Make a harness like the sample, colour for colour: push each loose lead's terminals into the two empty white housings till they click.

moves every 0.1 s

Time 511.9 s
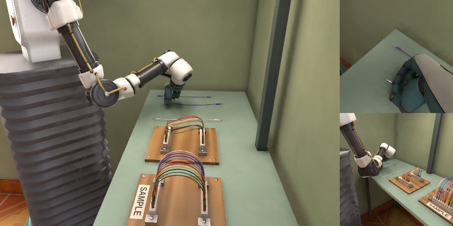C526 R494632537478597498493500600000t518537606i519552608m506544566r490540558l479540553e440594476

Rt501509494i502490493m500500497l500501498
Rm500500497
Ri502491493m500501498r499501499l500501499
hold
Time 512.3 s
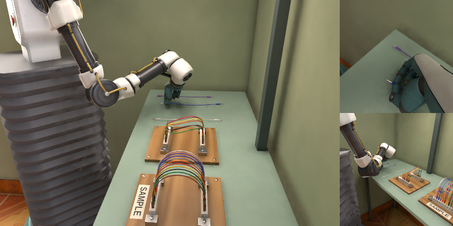C526 R494632537478597498493500600000t518537606i520552607m506544562r490542556l478541551e440593476

hold
hold
R502487501500501498500
R505476502499502495500
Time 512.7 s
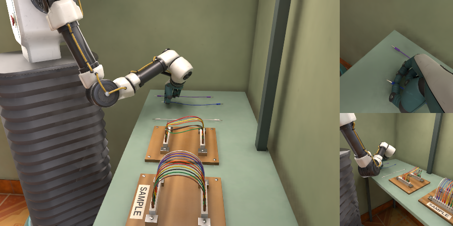C526 R495630537479598499494500600000t518537606i520552607m506545562r490542556l478542551e441593476

R509468502499503490500
R510466503499504487500
R512464502500505485500
R514464502500507483500
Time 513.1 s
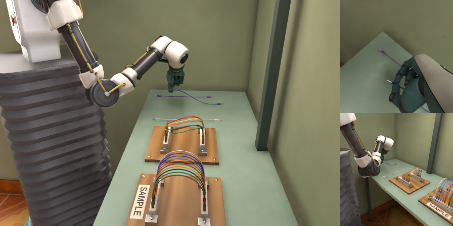C526 R501616537498600499500501600000t518537606i520552607m506545562r490542556l478542551e441593476

R516463501501508482500
R517462502502508482500t501511494i502490493r500501500
R520460502503509483500
R523459502503510484500t501510495i502491494
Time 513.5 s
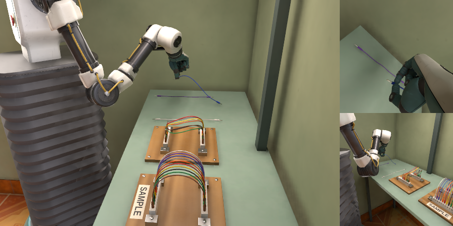C526 R510601538522597500513497599000t518537606i519552607m506545562r490543556l478542551e440594478

R525459502504511484500
R526459502505512485500t501511494i502490493
R527459500505512485500t501510495i502491494
R526461496503512486500t501511494i502490493
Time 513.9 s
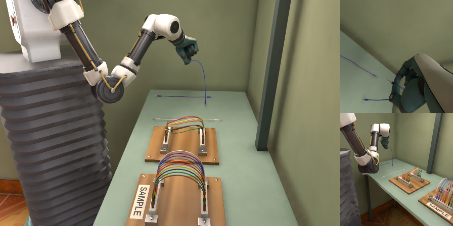C526 R522584538542591501527486595000t518537606i519552607m506545562r490543556l478542551e444593483

R524468488501513487500
R523478480498514489500
R523488472495514490500t501514492i502487491
R523495466492514491500t502516490i503485489
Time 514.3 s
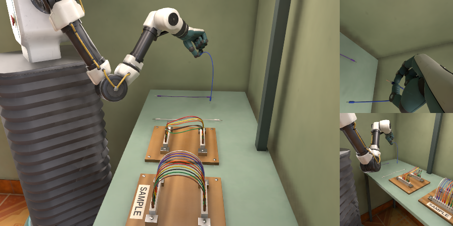C526 R533576528555583489543484589000t518537606i520552607m506545562r490543556l478542551e447591483

R522499462490515491500t502518488i503484487
R522500462490515492500t503520486i504482485
R522501461489515492500t503522484i505480483
R522501461488514492500
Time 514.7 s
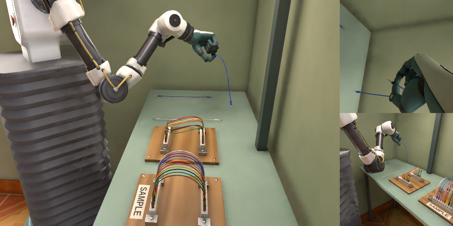C526 R542577511558573465559491580000t518537606i519552607m506545562r490543556l478542551e449590476

R522501461487514492500
R522501462487513492500
R521503463487512492500
R518506465488511493500
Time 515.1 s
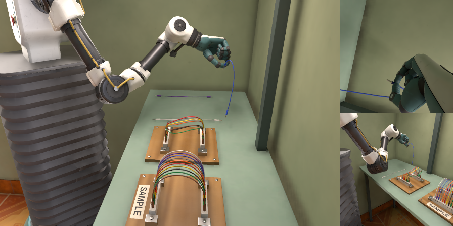C526 R552578495557559443572497569000t518537606i519552607m506545562r490543556l478542551e450588470

R511515471489509495500
R502524478492506496500t503520486i505481485r500501499
R491533485495504497500i505481484
R481538488497503498500t502517488i504484487
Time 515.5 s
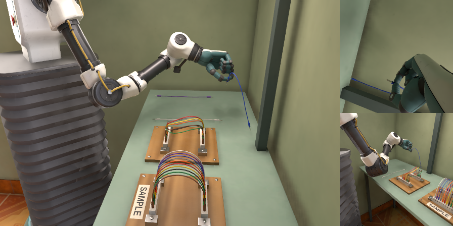C526 R552589485554550433578500563000t518537606i519552607m506545562r490543556l478542551e446589465

R471537487497504499500t501513492i503487491m500501499r500501499l500501499
R463533485497505500500t500509494i502490493
R457527483498506499500t500511494
R453522481498507499500t500510494m500500501l500500501
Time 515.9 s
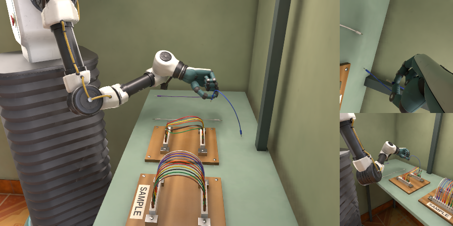C526 R536602478550547428582501557000t518537606i520552608m506546561r490544555l478543550e431593459

R451517481498507498500r500499500
R449514482498507498500t501512493i502488492r500499501
R448509484498506497500t502515491i503486489
R448505487498505497500t502517489i503484487
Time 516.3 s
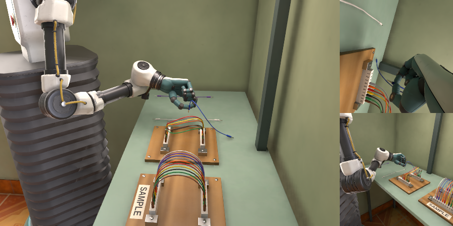C526 R515607471545544422587499550000t518537606i519552608m506546562r490543556l477542551e412592451

R449502489498504497500t503519488i504482486
R453500491498504496500t503521486i505481484
R465503492496502496500t503522485i505480483
R477508492493501497500i505480482
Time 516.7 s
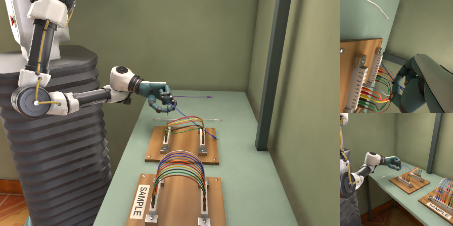C526 R498608467545538419588497547000t518537606i519552608m507546562r490543556l477542551e393588448

R492515491492499498500t503520486i505481484
R503519491492498499500t502516490i504484488m500500499r500501499l501500499
R507520492494498500500t501512493i503488491m500500498r499501498
R506517495497499500500t500509495i502490493m500500499r500501499
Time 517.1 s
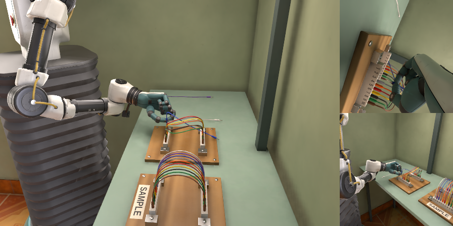C526 R498616463547530417587500549000t518537606i519552608m507546561r490544555l478542550e393586445

R503512498
R501508500t501509495m500500501r500500501l500500501
R501503501
hold
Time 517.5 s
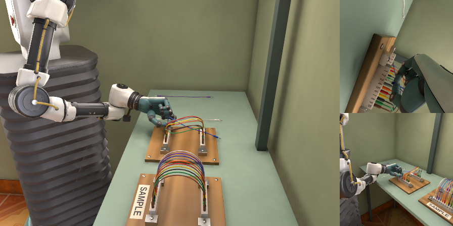C526 R499619462547529417587500549000t518537606i520552608m507546562r490544556l478542551e394587445

hold
hold
hold
R500499501499500500500
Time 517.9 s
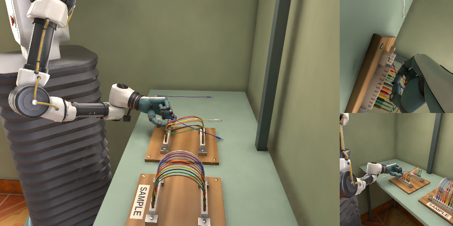C526 R499619462547529417587500549000t518537606i520552608m507546562r490544556l478542551e394587445

R501499502
hold
hold
hold
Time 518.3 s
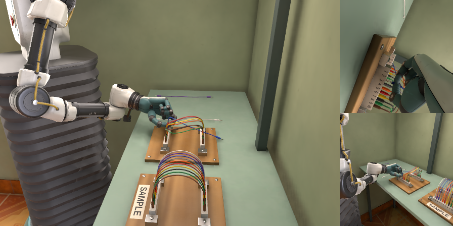C526 R499619462547529417587500549000t518537606i520552608m507546562r490544556l478542551e394587445

hold
hold
hold
hold
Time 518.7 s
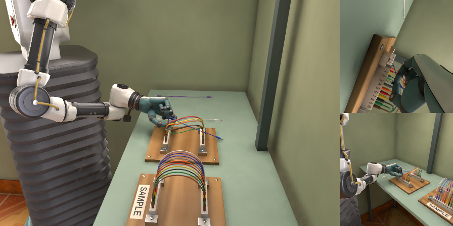C526 R499619462547529417587500549000t518537606i520552608m507546562r490544556l478542551e394587445

hold
hold
hold
hold
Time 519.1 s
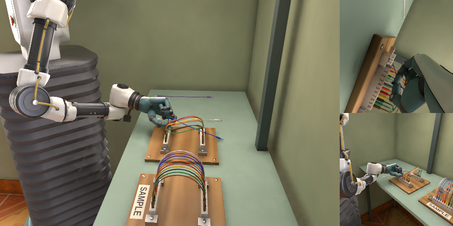C526 R499619462547529417587500549000t518537606i520552608m507546562r490544556l478542551e394587445

hold
hold
hold
hold
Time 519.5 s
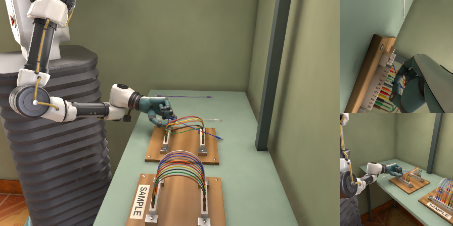C526 R499619462547529417587500549000t518537606i520552608m507546562r490544556l478542551e394587445

hold
hold
R500500501
R500502501
R500503502
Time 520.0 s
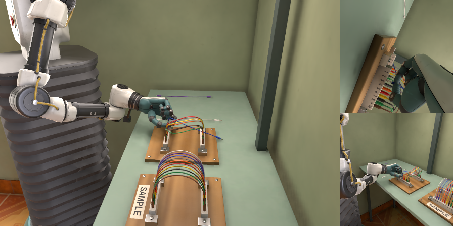C526 R499619462547529417587500549000t518537606i520552608m507546562r490544556l478542551e394587445

R500502502
Rt502511494i502489492r500499500
Rt502513492i502487490l501499500
Rt503516491i503485488
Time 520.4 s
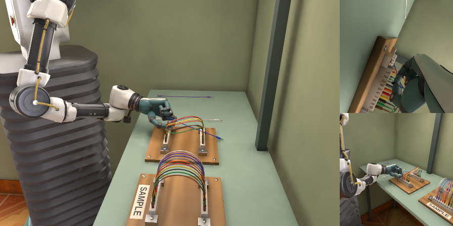C526 R499620462547529417587500549000t517537606i519552608m507546562r490543556l478542551e394587445

R500500501t503518489i504483486
Rt504520487i505481484
R500501502501500501500t504522485i505480482
R500503503503500501500
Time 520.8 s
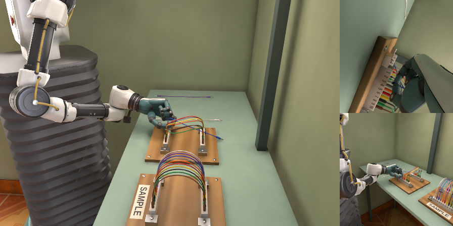C526 R499620462547529417587500549000t518537606i519552608m507546562r490543556l478542551e394587445

R500505503504500502500
R500505503503500502500
R500504503
hold
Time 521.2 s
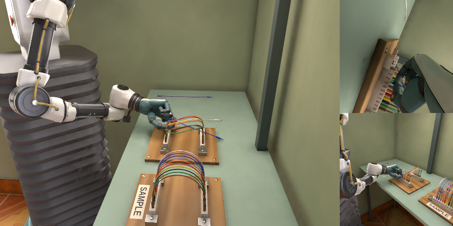C526 R499622463546533418587500549000t516538605i519552608m507546562r490543556l478542551e394587445

R501503502501500500500
Ri506479480
hold
hold
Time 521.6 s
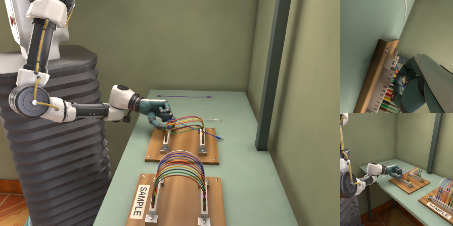C526 R499622463546534418587500549000t516538605i519552608m507546562r490543556l478542551e394587445

hold
R501500502t504514492i504485488
R501499502t501504498i501496497
Rt500498500i500501500
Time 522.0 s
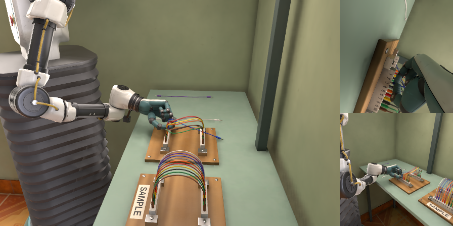C526 R499622463546534418587500549000t516538605i519552608m507546562r490543556l478542551e394587445

R501497502t500496500i500504500
R501492501501500501500t500494500i499509500m500500501r500500501l500500501
R500486500t501494501m500499505r500498504l500499504
R499486500501500501500t501498501i499504500m500499506r500499503l500499503
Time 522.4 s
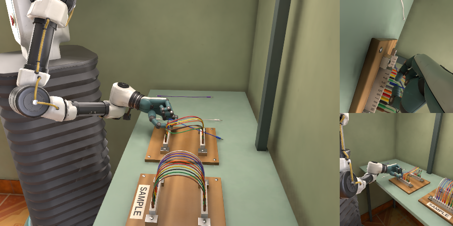C526 R499620463546535419587500549006t516532606i518560608m507545564r490542557l478541552e394586444

R499489500t501502501m500500506r500498506l501498505
R499493501m500500506l500500503
Rm500500504r500500504l500500503
Rr500500502
